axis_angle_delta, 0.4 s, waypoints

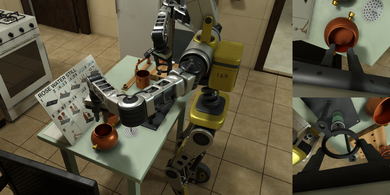R 259 -109 219, -9 -24 -97, 92 -39 1, 86. L 394 344 160, 0 0 -100, -99 -12 0, 30. Base. Camera -114 1033 945, 30 -72 -62, -92 -39 0

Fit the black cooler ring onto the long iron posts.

right position: -0.5 0.1 -0.5; rotation: 0.19 0.59 -0.79 0.5; gripper: 7.6
left position: 0.0 0.0 0.0
